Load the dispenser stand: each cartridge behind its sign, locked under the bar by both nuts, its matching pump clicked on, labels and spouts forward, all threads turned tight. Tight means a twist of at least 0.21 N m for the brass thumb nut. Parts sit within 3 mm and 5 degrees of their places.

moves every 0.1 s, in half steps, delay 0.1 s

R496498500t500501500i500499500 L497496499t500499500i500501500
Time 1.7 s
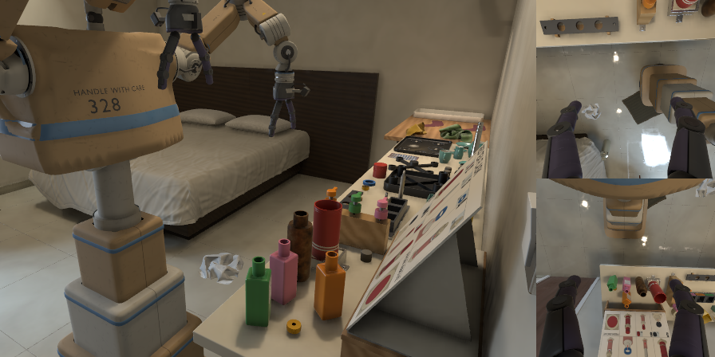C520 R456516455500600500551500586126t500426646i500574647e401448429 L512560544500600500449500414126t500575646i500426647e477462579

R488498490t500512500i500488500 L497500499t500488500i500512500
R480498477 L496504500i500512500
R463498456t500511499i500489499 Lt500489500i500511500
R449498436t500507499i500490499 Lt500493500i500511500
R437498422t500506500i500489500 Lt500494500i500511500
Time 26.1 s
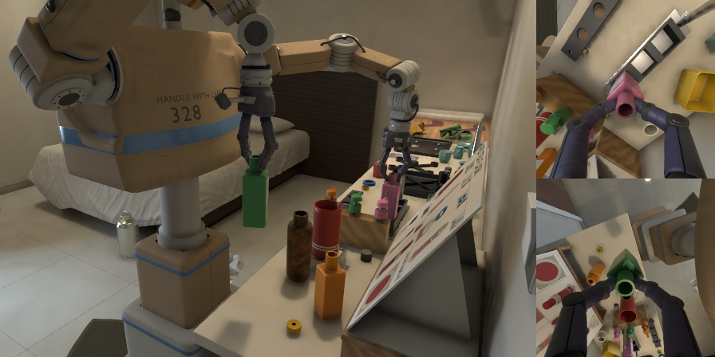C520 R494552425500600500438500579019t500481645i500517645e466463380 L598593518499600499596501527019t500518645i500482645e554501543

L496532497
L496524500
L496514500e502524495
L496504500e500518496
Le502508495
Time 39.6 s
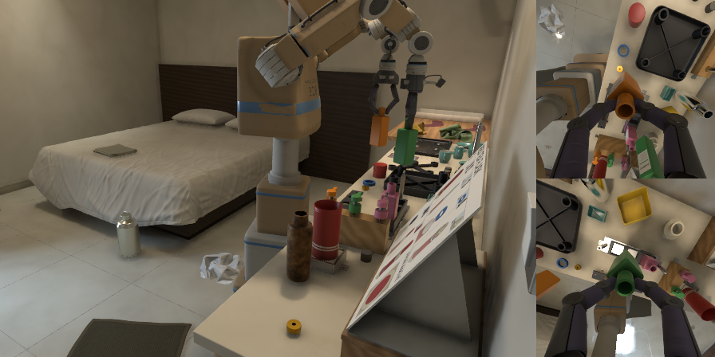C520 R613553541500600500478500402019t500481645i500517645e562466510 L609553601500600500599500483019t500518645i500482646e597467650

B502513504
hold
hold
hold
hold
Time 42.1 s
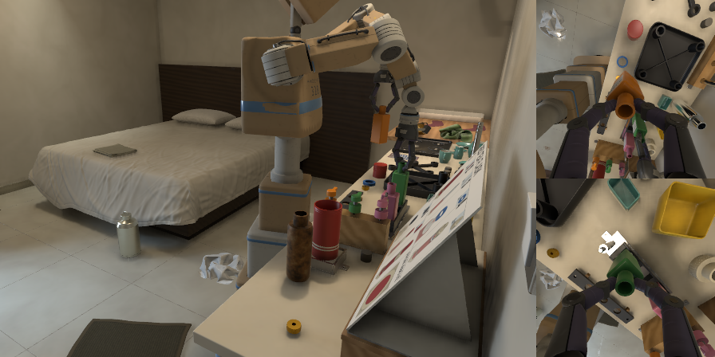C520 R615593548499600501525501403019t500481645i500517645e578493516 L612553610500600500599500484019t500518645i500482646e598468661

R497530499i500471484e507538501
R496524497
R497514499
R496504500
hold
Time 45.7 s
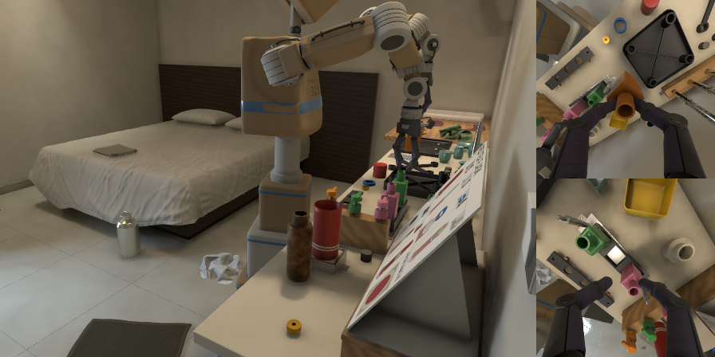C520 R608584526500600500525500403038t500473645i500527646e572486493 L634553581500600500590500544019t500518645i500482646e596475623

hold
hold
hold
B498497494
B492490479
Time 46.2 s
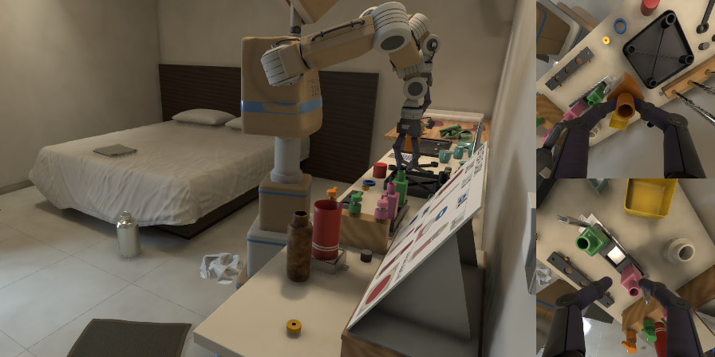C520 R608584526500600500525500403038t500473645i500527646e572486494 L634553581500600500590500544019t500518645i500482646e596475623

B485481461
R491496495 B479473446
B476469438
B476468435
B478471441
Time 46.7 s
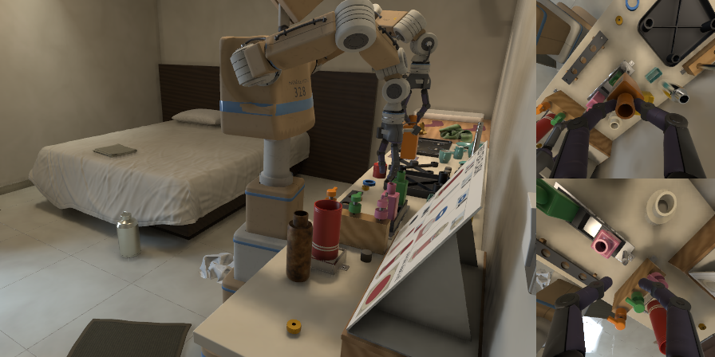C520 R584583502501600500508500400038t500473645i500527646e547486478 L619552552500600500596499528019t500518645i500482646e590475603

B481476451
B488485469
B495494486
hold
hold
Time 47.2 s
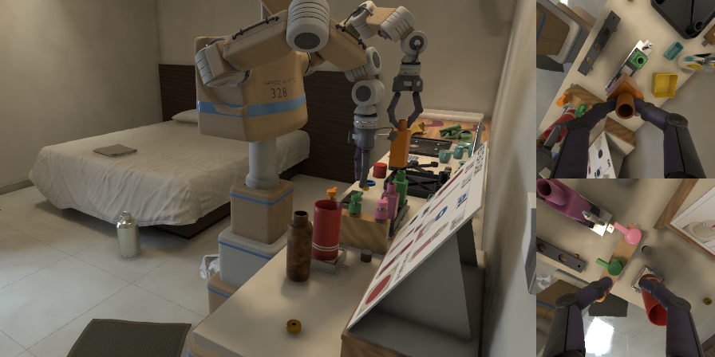C520 R564584488501600500495500400038t500473645i500527646e522486468 L606553533500600500599500516019t500518645i500482646e582475585

hold
hold
hold
hold
hold
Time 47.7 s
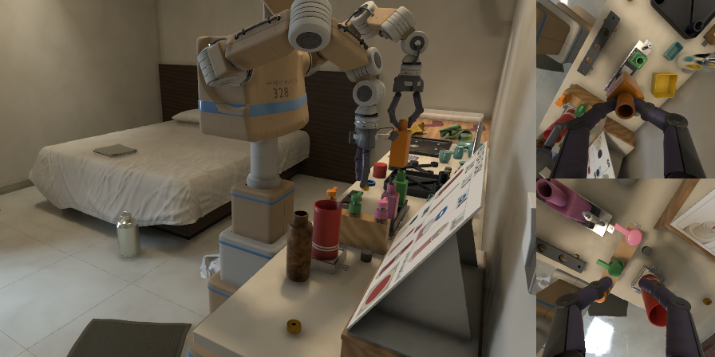C520 R565584488500600500495500400038t500473645i500527646e521486468 L606553533500600500599500516019t500518645i500482646e582475585

L498518505500498500500
L497544504500496500500
L497576504500492500500
L499598503500488500500
L500610504498488501500
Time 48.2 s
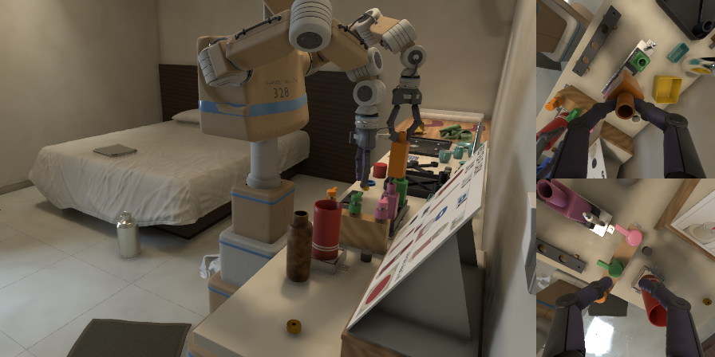C520 R565584488500600500496500400038t500473645i500527646e521486468 L606565533500600501598500520019t500518645i500482646e585480584

L500604504497490499500
L497576504499494498500
L497548504
L497524504
L496508502
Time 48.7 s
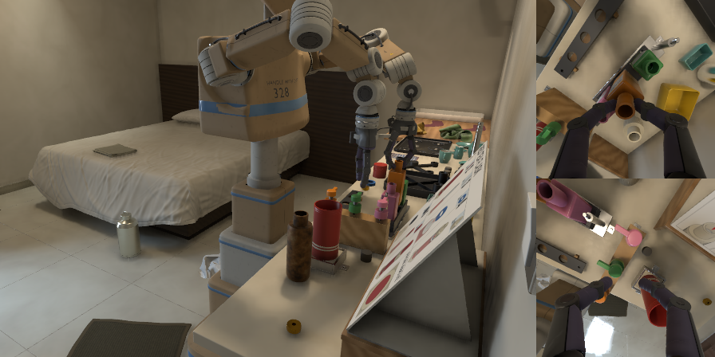C520 R565584488500600500496500400038t500473645i500527646e521486468 L607587534500600500597500526019t500518645i500482646e591495583

L497500504
hold
hold
hold
hold
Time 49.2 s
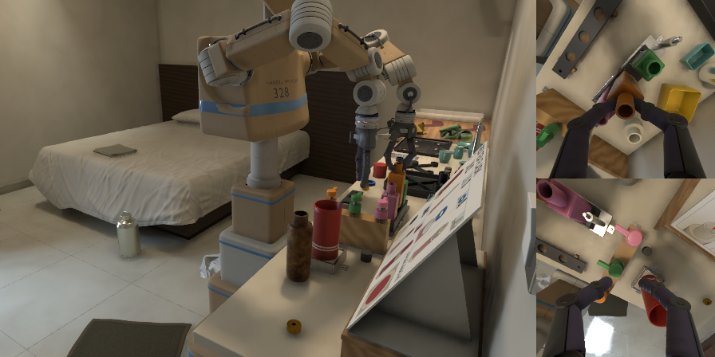C520 R565584488500600500496500400038t500473645i500527646e521486468 L607588534500600500597500526019t500518645i500482646e591496583

L496494502
hold
L498494501
hold
L496496502
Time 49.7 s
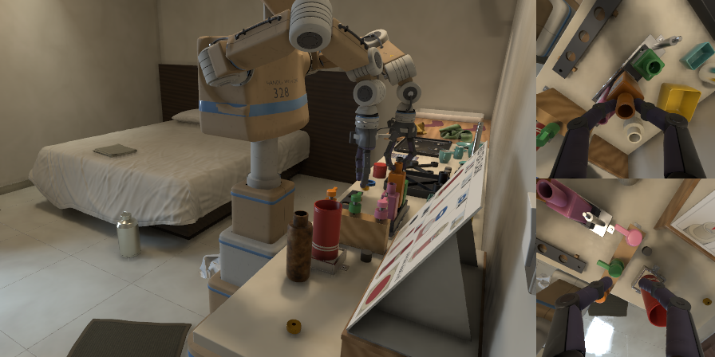C520 R565584488500600500496500400038t500473645i500527646e521486468 L607587533500600500597500526019t500518645i500482646e591496583

hold
hold
L497498504
L497502504
L497504504
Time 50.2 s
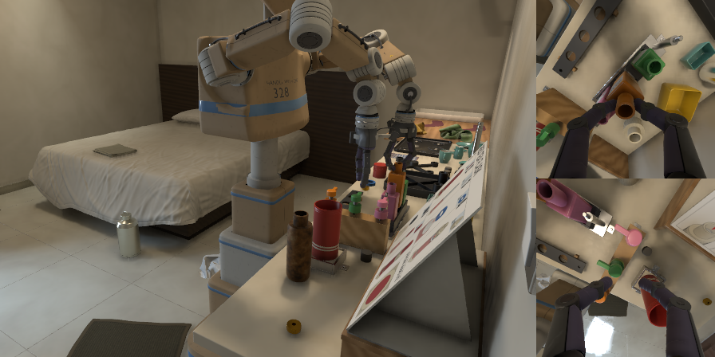C520 R565584488500600500496500400038t500473645i500527646e521486468 L606588533500600500597500526019t500518645i500482646e591496583

L498504501
L498504501
L497504504
L497504504
L497506504
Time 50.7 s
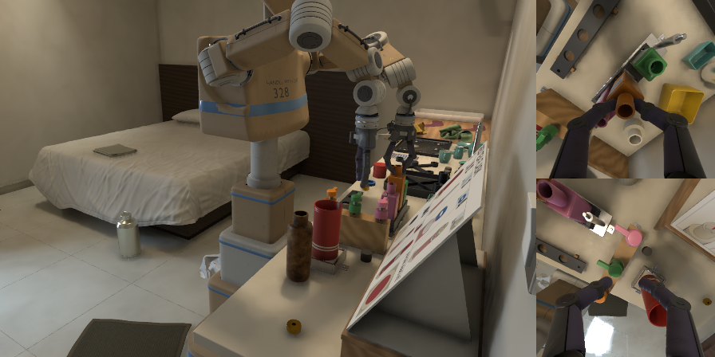C520 R565584488500600500496500400038t500473645i500527646e521486468 L606590533500600500597500526019t500518645i500482646e591498582

L497508504
L497508504
L497506504
L497506504
L497508504
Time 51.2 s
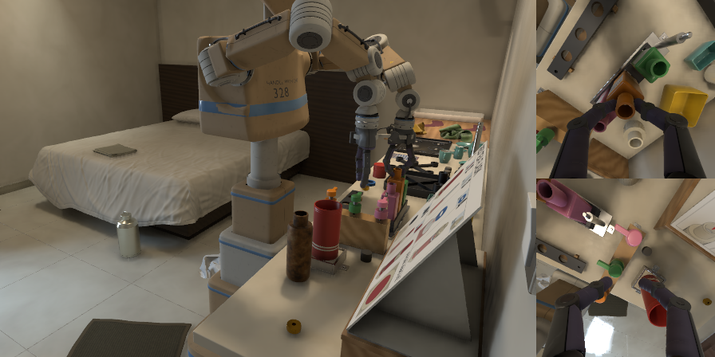C520 R565584488500600500496500400038t500473645i500527646e521486468 L606593533500600500597500526019t500518645i500482646e591500582

L496508502
L499506503
L499506503
L497506504
L497508504
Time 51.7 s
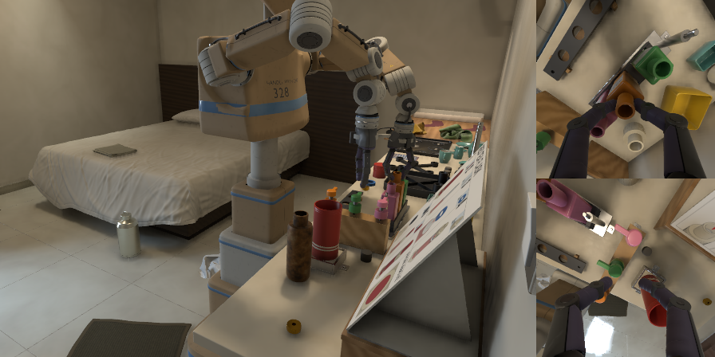C520 R565584488500600500496500400038t500473645i500527646e521486468 L606596533500600500597500526019t500518645i500482646e591502581

L497508504
L497508504
L496506502
L496506502
L497506504
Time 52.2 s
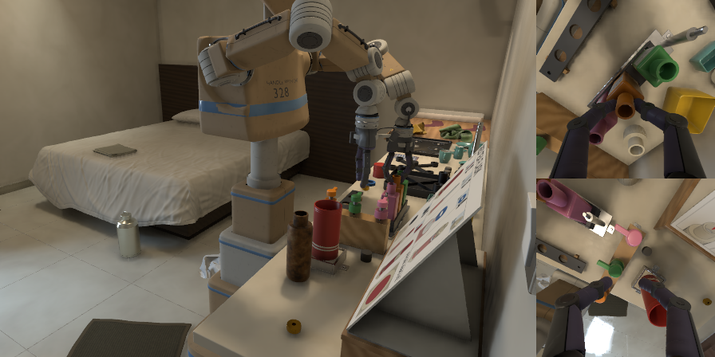C520 R565584488500600500496500400038t500473645i500527646e521486468 L606599533500600500597500526019t500518645i500482646e591504581

L497506504
hold
hold
L497496504
hold
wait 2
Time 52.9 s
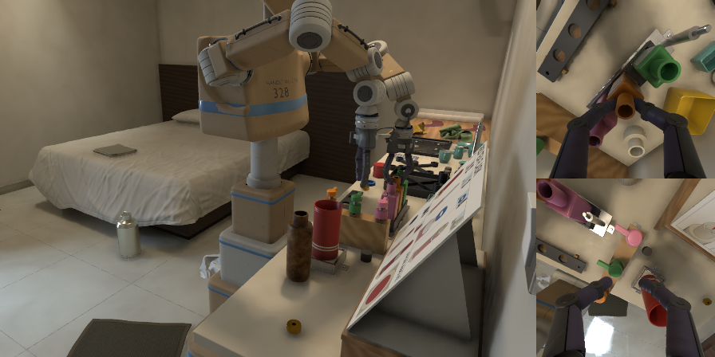C520 R565584488500600500496500400038t500473645i500527646e521486468 L606600533500600500597500526019t500518645i500482646e590505581

hold
hold
L498498501t500489496i500516495
Lt500501500i500501500
Lt500502500i500498500
Lt500504500i500496500
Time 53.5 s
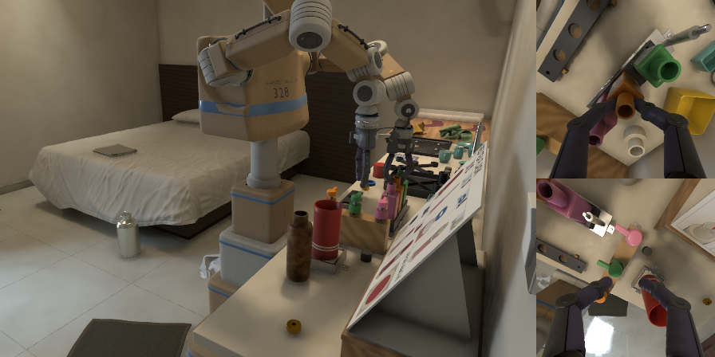C520 R565584488500600500496500400038t500473645i500527646e521486468 L606600533500600500597500526021t500519646i500481646e590505580

Lt500507500i500493500
L497498504t500508500i500493500
Lt500505500
hold
hold
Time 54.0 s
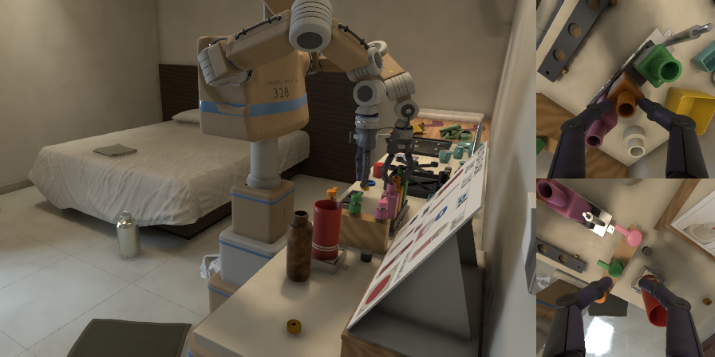C520 R565584488500600500496500400038t500473645i500527646e521486468 L606600533500600500597500526038t500528646i500473646e590505581

hold
L497478504
L495456504500502500500t500507500i500494500
L491430509500510500500t500509500i500492500
L479414517501520502500t500507500
L452420534501534502500
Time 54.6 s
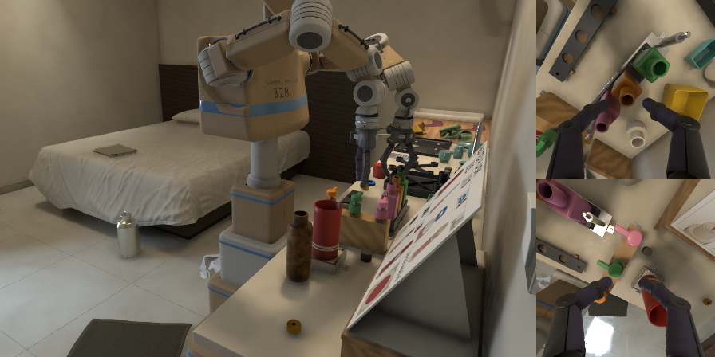C520 R565584488500600500496500400038t500473645i500527646e521486468 L605590534501600500598499521050t500534646i500468646e591499582

L426442554501546502500
L409468565500554500500
L404492567501558502500e511470537
L402514568501558502500
L410536562501554502500
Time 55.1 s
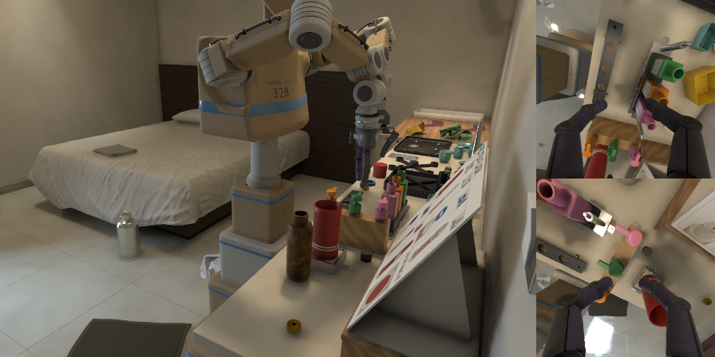C520 R565584488500600500496500400038t500473645i500527646e521486468 L585580548501600499597499476054t500536646i500465646e595485594

L430566548501544502500
L453592532502532504500
L477606516501516502500
L492610506
L496606502500500500500e498582479
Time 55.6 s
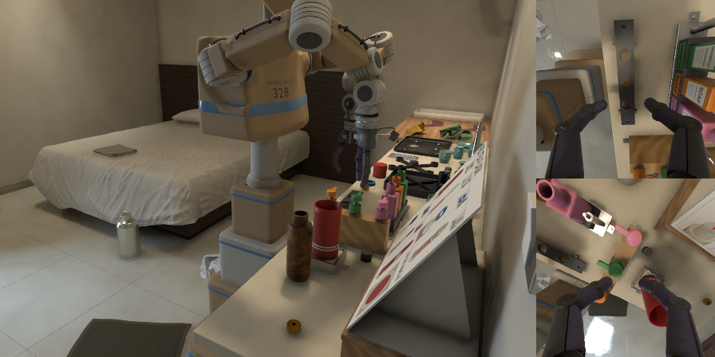C520 R565584488500600500496500400038t500473645i500527646e521486468 L572602557500600500586500449054t500536646i500465646e597497591

L499594503
L499570503
L499544503e500554504
L498518501e505532511
L498508501
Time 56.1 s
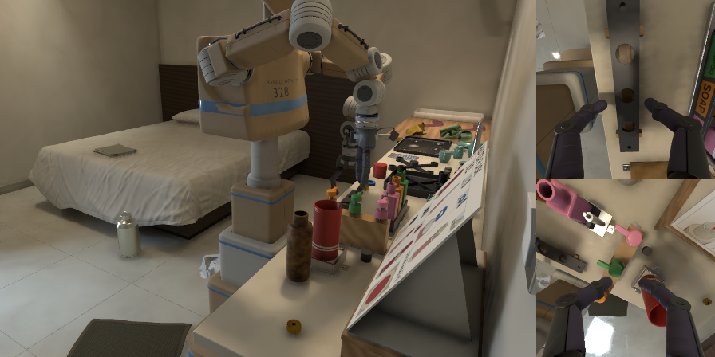C520 R565584488500600500496500400038t500473645i500527646e521486468 L572622557499600501586501449054t500536646i500465646e596515588

hold
L498498501
hold
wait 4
L500498500
hold
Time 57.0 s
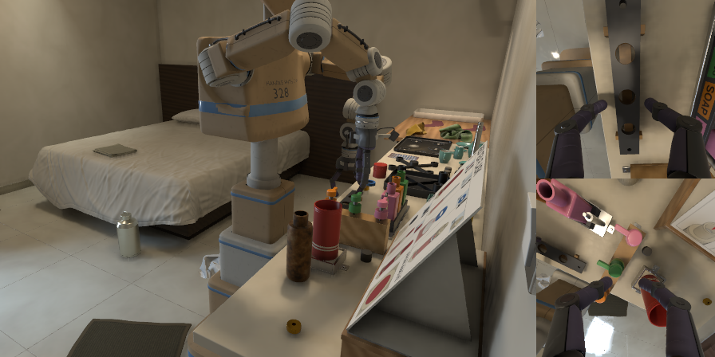C520 R565584488500600500496500400038t500473645i500527646e521486468 L572623557500600500586501449054t500536646i500465646e597517589

hold
hold
L498514501
L500528500
L500532500499500498500
L499526503e498526505
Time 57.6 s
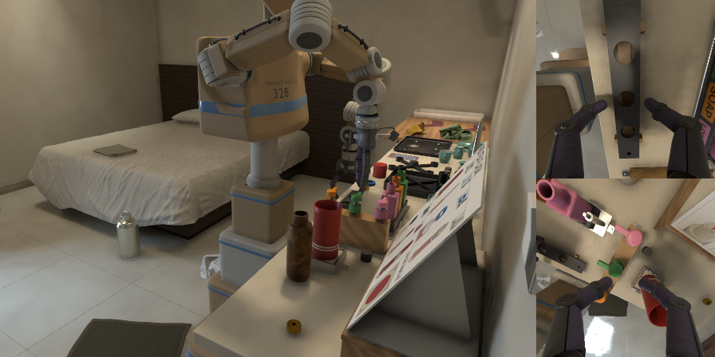C520 R565584488500600500496500400038t500473645i500527646e521486468 L572626556499600500586501449054t500536646i500465646e596520589

L498514501e497522504
hold
L499498503
hold
Lt500494500i500506500
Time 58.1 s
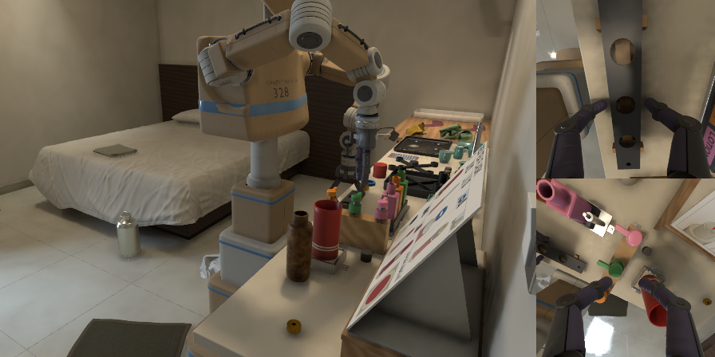C520 R565584488500600500496500400038t500473645i500527646e521486468 L572630556500600500586500449054t500536646i500465646e595524589

Lt500498500i500503500
Lt500491499i500513498
Lt500495500i500505500
Li500504500
Lt500496499i500507499
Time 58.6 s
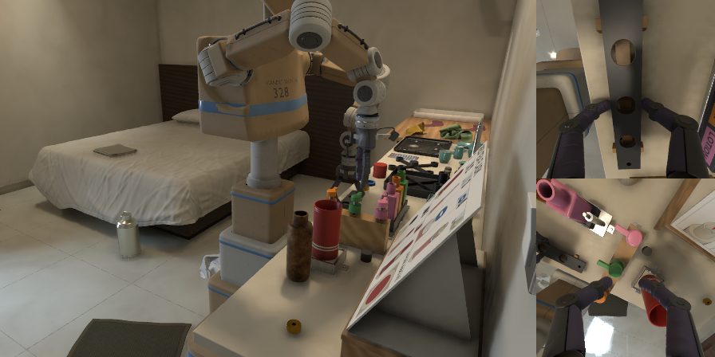C520 R565584488500600500496500400038t500473645i500527646e521486468 L572630556500600500586500449041t500530646i500472646e596524589

Lt500488496i500520494
Lt500480493i500531488
Lt500479493i500531488
Lt500478493i500531488
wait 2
L498476501
L498452501
L498420501
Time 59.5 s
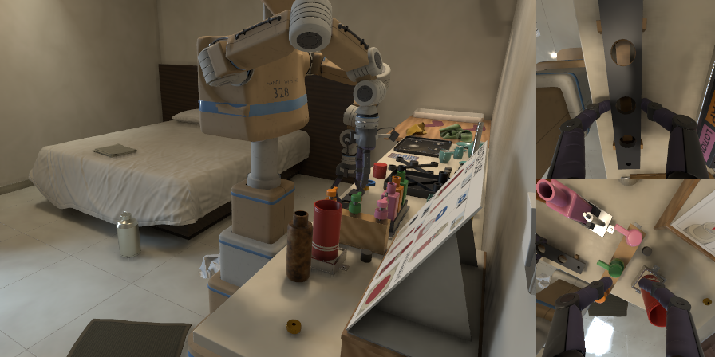C520 R565584488500600500496500400038t500473645i500527646e521486468 L572627556500600500586500449038t500528645i500474646e596523589

L498396501
L498380501
L502376499e505406515
L513376491e501404520
L531386481e497420521
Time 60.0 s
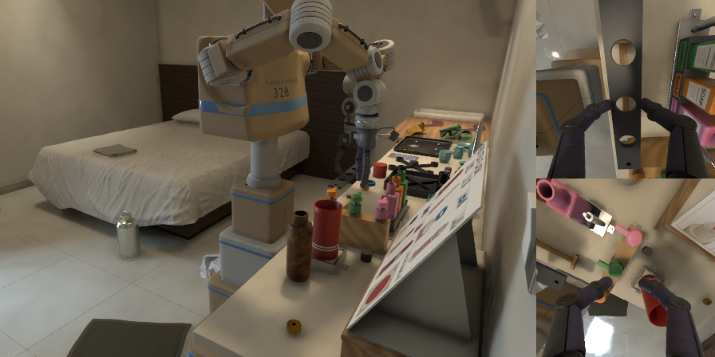C520 R565584488500600500496500400038t500473645i500527646e521486468 L573599556501600499586499449038t500528645i500474646e599503592

L557416461e492446511
L581448443e488470493
L598472432e482494473
L599492434e477510458
L590514438e470528443
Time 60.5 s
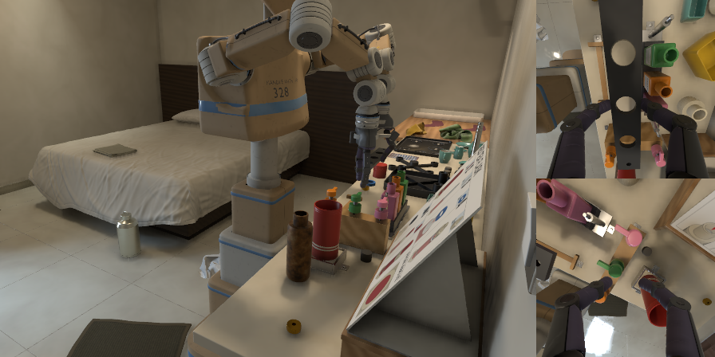C520 R565584488500600500496500400038t500473645i500527646e521486468 L592583543499600500586501449038t500528645i500474646e596490593

L576530447499500498500e466540439
L545536469
L521534488
L504524500
L499512503
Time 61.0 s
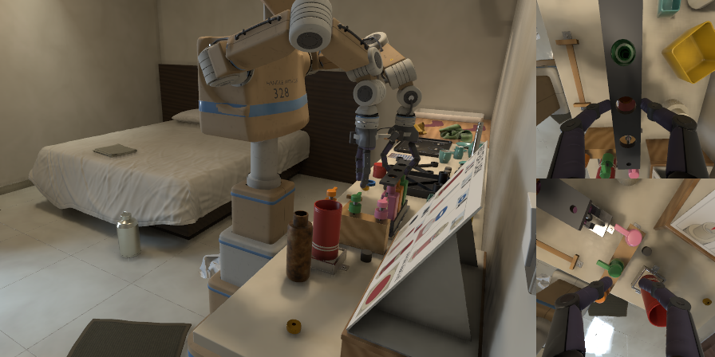C520 R565584488500600500496500400038t500473645i500527646e521486468 L606591533499600501586501449038t500528645i500474646e590498582

hold
hold
hold
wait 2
L498496505
hold
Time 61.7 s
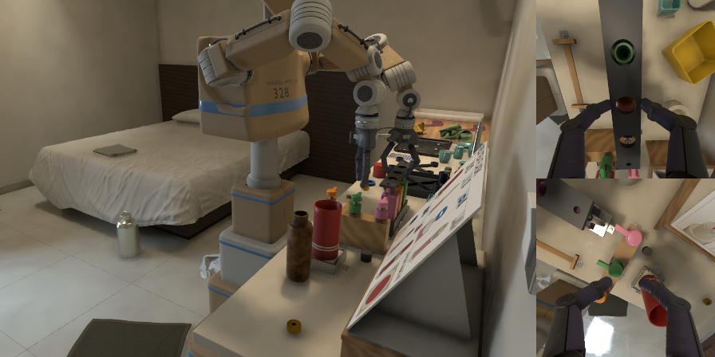C520 R565584488500600500496500400038t500473645i500527646e521486468 L606592533500600500586500449038t500528645i500474646e590500581

hold
hold
L497500504
L495502504
L495504504
L495506504
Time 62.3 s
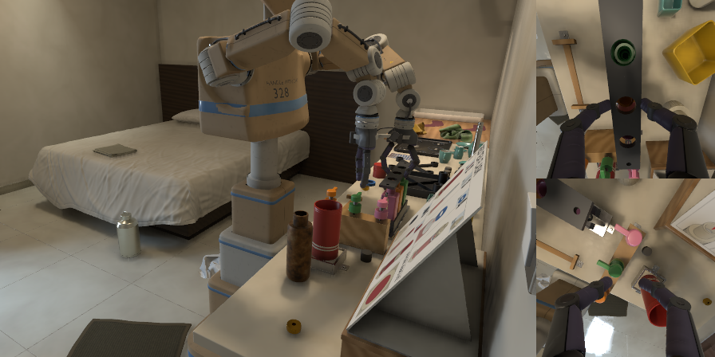C520 R565584488500600500496500400038t500473645i500527646e521486468 L606593533500600500586500449038t500528645i500474646e591500582

L497506504
L497506504
L497506504
L497506504
L497496504
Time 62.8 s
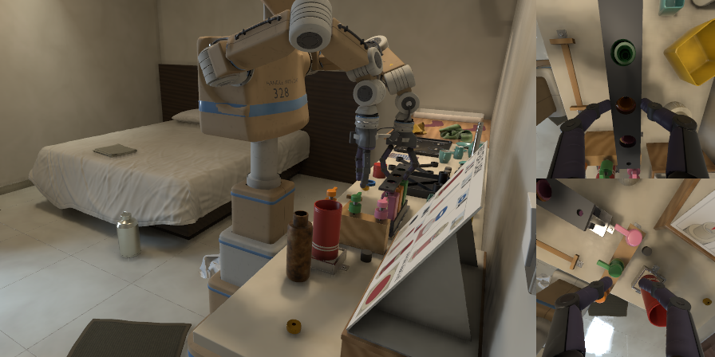C520 R565584488500600500496500400038t500473645i500527646e521486468 L606595533500600500586500449038t500528645i500474646e591501582

hold
hold
hold
hold
hold
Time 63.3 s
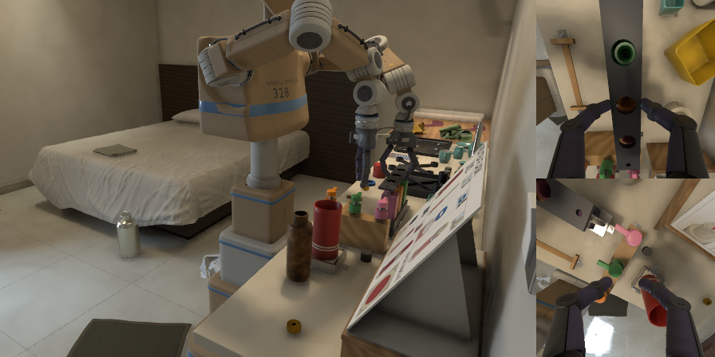C520 R565584488500600500496500400038t500473645i500527646e521486468 L606595533500600500586500449038t500528645i500474646e591501582

L497494504
L497490504
hold
hold
hold
hold
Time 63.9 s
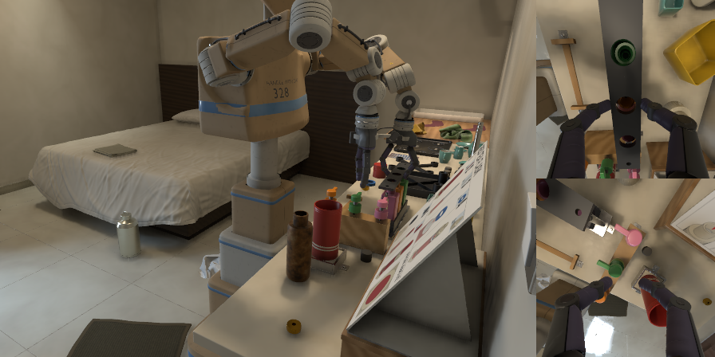C520 R565584488500600500496500400038t500473645i500527646e521486468 L606594533500600500586500449038t500528645i500474646e591500582

L498496501497498499500
L498498501
L499500503
L497504504
L497506504
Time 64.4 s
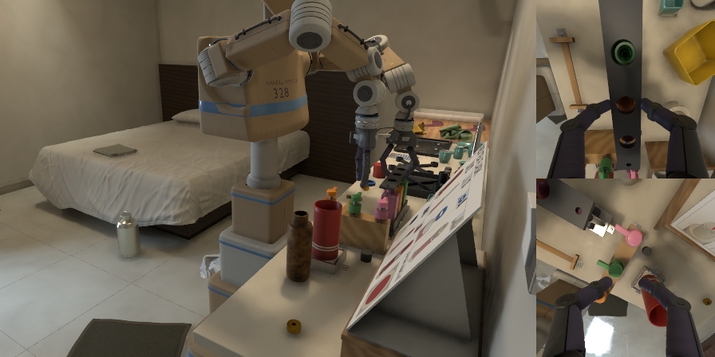C520 R565584488500600500496500400038t500473645i500527646e521486468 L606594533500600499587499450038t500528645i500474646e591501582

L497506504
L496504502
L496502502
L499502503
L499504503
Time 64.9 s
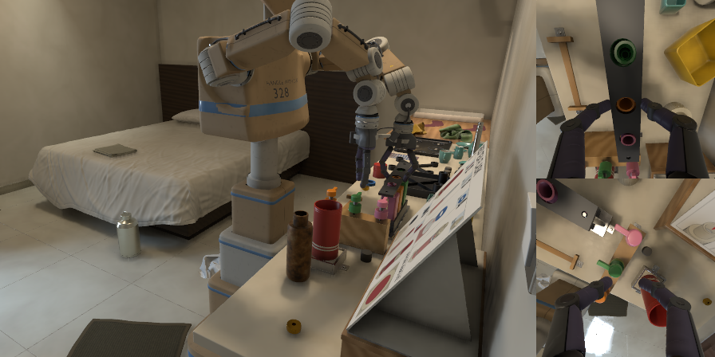C520 R565584488500600500496500400038t500473645i500527646e521486468 L606596533500600499587499450038t500528645i500474646e591502582

L497506504
L497506504
L497506504
L497506504
L497506504
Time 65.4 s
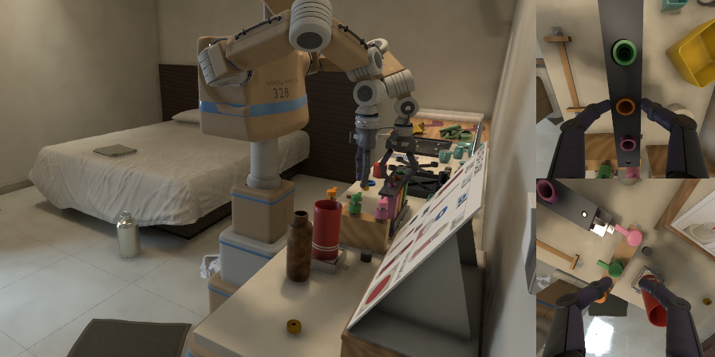C520 R565584488500600500496500400038t500473645i500527646e521486468 L606598533500600499586499450038t500528645i500474646e591504582

L496506502
L496506502
L497506504
L497508504
L499508503
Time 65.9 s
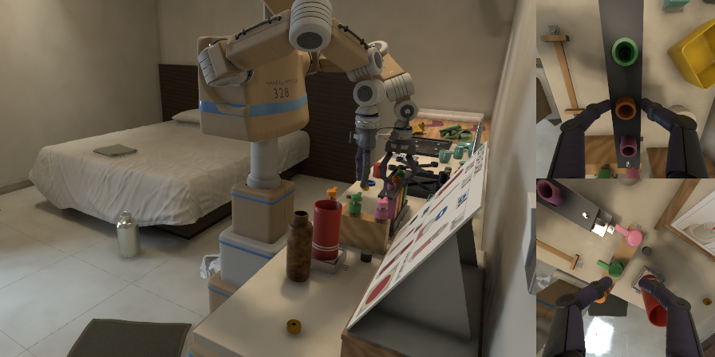C520 R565584488500600500496500400038t500473645i500527646e521486468 L606601533500600499586499450038t500528645i500474646e591505581

L497496504
hold
hold
hold
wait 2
L498494501
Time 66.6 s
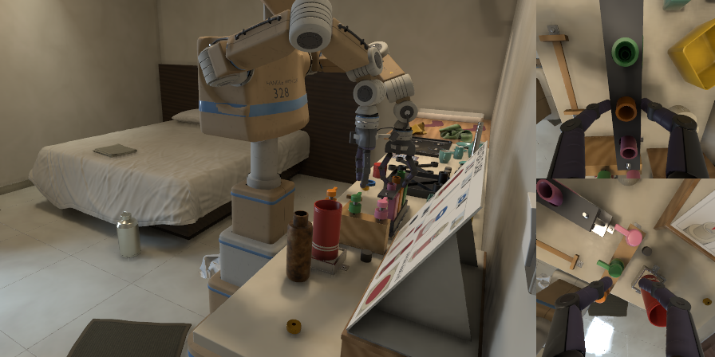C520 R565584488500600500496500400038t500473645i500527646e521486468 L606601533500600499586499450038t500528645i500474646e591506581

L498490501
hold
hold
hold
L497496504502500499500
L496496502504500500500
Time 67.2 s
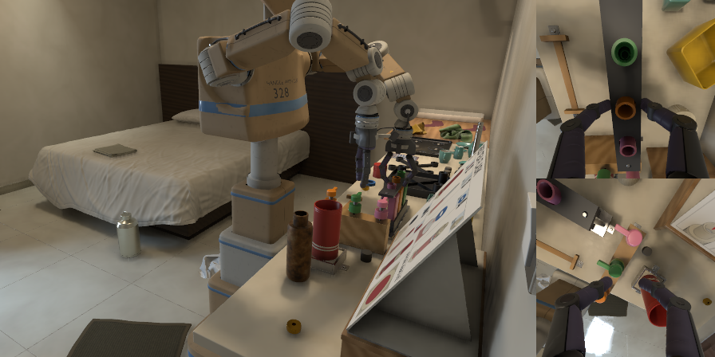C520 R565584488500600500496500400038t500473645i500527646e521486468 L606601533500600499587499450038t500528645i500474646e591505581

L496498502
L497502504
L497506504
L497506504
L497506504
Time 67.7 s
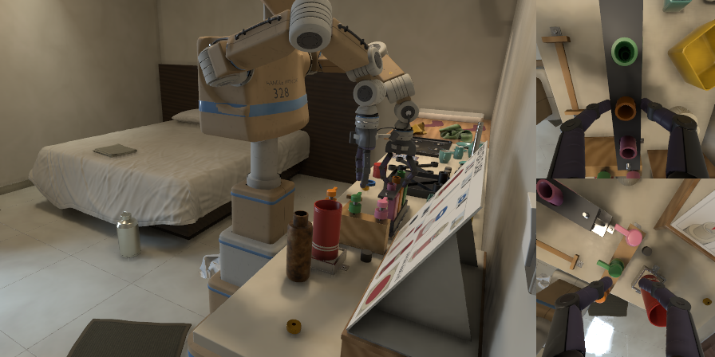C520 R565584488500600500496500400038t500473645i500527646e521486468 L606601533500600501587501450038t500528645i500474646e590506580

L497504504
L497496504
hold
hold
hold
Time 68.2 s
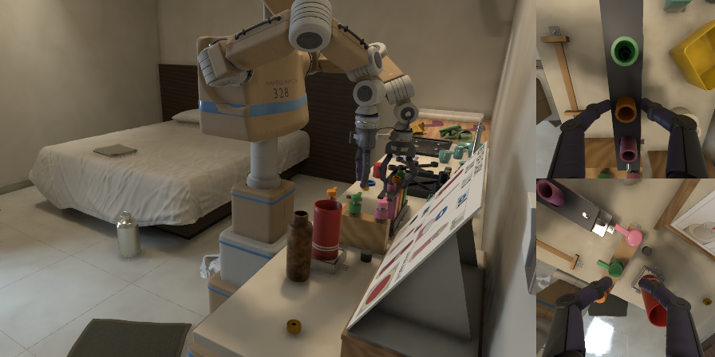C520 R565584488500600500496500400038t500473645i500527646e521486468 L606602533500600501586501450038t500528645i500474646e590507580

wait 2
Lt500481494i500529489
Lt500491498i500514497
Lt500501500i500499500
Lt500502500i500498500
Lt500504500i500496500
Lt500504500i500496500
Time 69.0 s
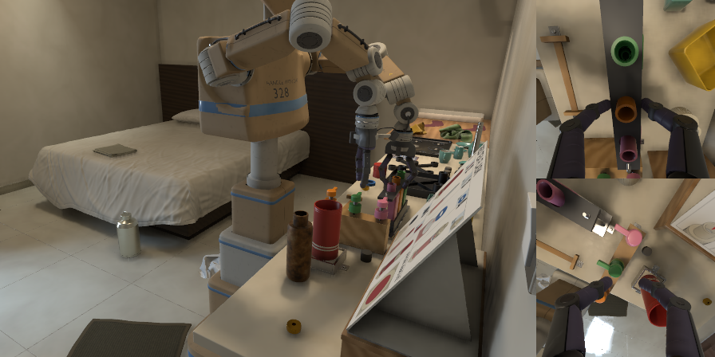C520 R565584488500600500496500400038t500473645i500527646e521486468 L606602533500600501586500450042t500530646i500472646e590507580

Li500497500
Li500497500
hold
Li500498500
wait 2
R491484491500504500500t500499500i500501500 L497478504
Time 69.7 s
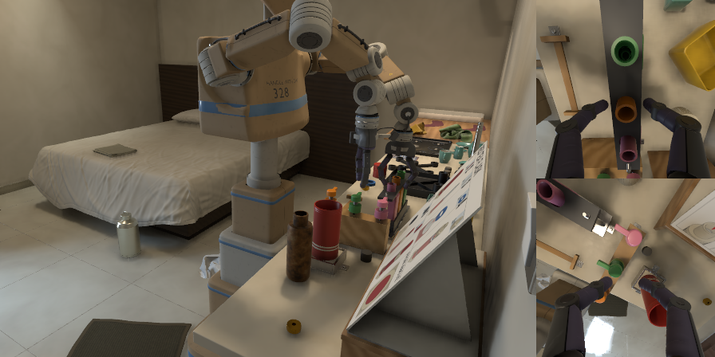C520 R565584488500600500496500400038t500473645i500527646e521486468 L606602533500600501587501450051t500534646i500467646e590507580

R481472476500510500500 L497452504t500496500i500504500
R465474446500520500500 L498422510
R449484418500528500500 L496406524t500496500i500504500
R438494401500536500500 L495412558i500503500
R435498394500542500500 L492432593t500491498i500514497
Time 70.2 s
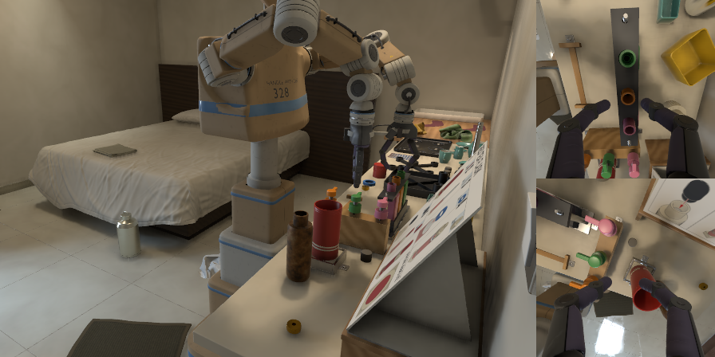C520 R557579474501600500479500402039t500472646i500527646e513483459 L606586536501600501586500450043t500530646i500470646e592497584

R438498397500544500500e429522441 L492464615501502502500t500497499i500506499
R437496393498548501500e428524448 L494486628t500489498i500516496
R434498392498550501500e431518460 L492498629501500502500t500504502i500494502
R434496392498552501500 L490500630
R438496397498550501500 L489500628e513494609
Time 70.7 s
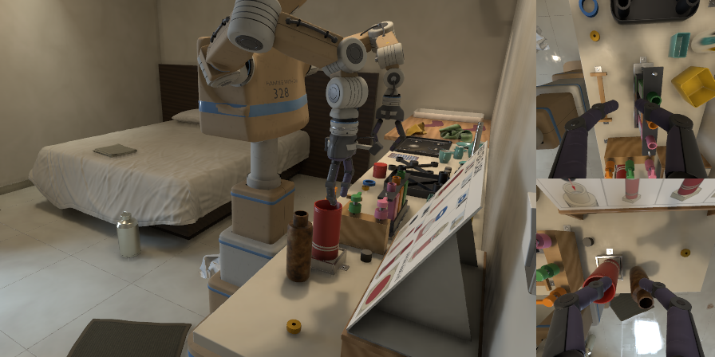C520 R540580445501600500440501420039t500472646i500528646e492487444 L604579567501600500586499449028t500524645i500480645e603487613

R437496395498550501500 L492502629501500502500e504496614
R437498393498548501500 L491514627t500501500
R435500394498546501500 L492532620
R439510398498542501500 L493564590
R444526403498538501500e500538491 L495594558
